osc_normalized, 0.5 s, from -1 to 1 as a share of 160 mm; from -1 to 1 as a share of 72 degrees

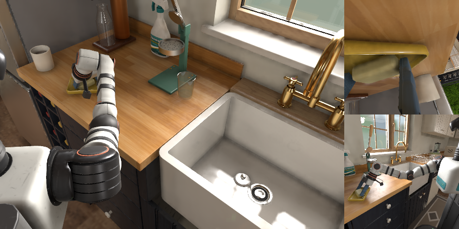R 642 37 959, 44 40 -80, -62 78 5, 84. Camera -268 -263 1618, 74 -7 -67, -7 -100 2

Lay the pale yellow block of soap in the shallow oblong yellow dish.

[-0.054, -0.026, 0.143, 0.000, 0.000, 0.000, -0.75]
